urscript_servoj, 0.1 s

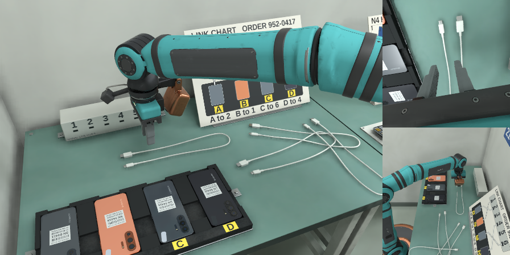R joints -43 9 94 0 77 127, 563 468 912, 0 0 -100, 99 11 0, 30. Camera -71 547 1433, 75 -23 -62, -30 -96 0
servoj([-0.7514, 0.1595, 1.6408, -0.0065, 1.3375, 2.2122])
rq_move(184)

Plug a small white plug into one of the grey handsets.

servoj([-0.8044, 0.2178, 1.6029, 0.0000, 1.3132, 2.3771])
